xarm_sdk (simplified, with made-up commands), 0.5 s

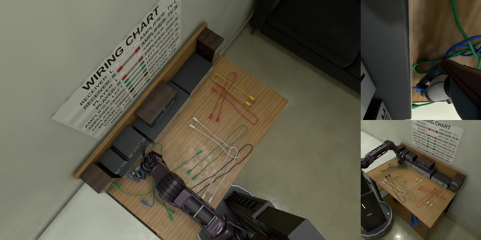R 286 -632 45, 93 -32 -20, -7 38 -92, 0, tips 1 44 100, 13 54 108, 5 40 53, -8 36 47, -18 35 43. Base. Camera 81 -463 1240, -15 -19 -97, -79 62 0
arm.set_servo_cartesian([285.8, -632.5, 44.8, -102.1, 19.3, -113.0])
arm.set_gripper_position(0)
arm.move_thumb(0.9, 44.4, 100.1)
arm.move_index(12.8, 54.5, 107.7)
arm.move_middle(5.1, 39.7, 52.5)
arm.move_ring(-8.4, 35.8, 47.2)
arm.move_little(-18.4, 34.6, 43.2)
base.move(0.0, 0.0, 0.0)

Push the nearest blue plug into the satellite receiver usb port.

arm.set_servo_cartesian([290.3, -642.3, 49.5, -101.2, 18.5, -113.0])
arm.move_thumb(15.9, 67.8, 87.4)
arm.move_index(20.9, 12.6, 85.7)
arm.move_middle(5.3, 38.0, 53.1)
arm.move_ring(-8.5, 36.0, 47.3)
arm.move_little(-17.8, 34.9, 43.9)
base.move(0.0, -0.1, 0.0)
